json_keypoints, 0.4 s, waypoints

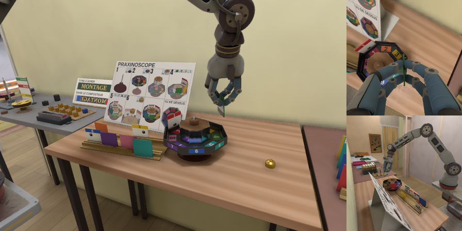R 814 -375 191, 35 18 -92, 57 -82 6, 0, tips 19 -7 146, 18 6 146, -18 7 146, -18 -7 146. Base. Camera 228 -565 380, 79 49 -37, 51 -86 -5
{"arm": {"points": [772.0, -396.7, 301.0, 808.2, -366.8, 190.1, 819.6, -383.1, 191.2], "thumb": [18.6, -7.1, 146.4], "index": [18.4, 6.4, 146.3], "middle": [-18.4, 6.5, 145.9], "ring": [-18.4, -7.0, 145.7]}, "base": [0.0, 0.0, 0.000]}

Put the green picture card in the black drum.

{"arm": {"points": [773.6, -408.2, 288.7, 811.9, -376.2, 179.1, 821.6, -393.6, 179.2], "thumb": [18.6, 6.4, 139.7], "index": [18.4, -13.6, 135.6], "middle": [-18.4, -10.4, 137.0], "ring": [-18.4, 11.2, 136.4]}}
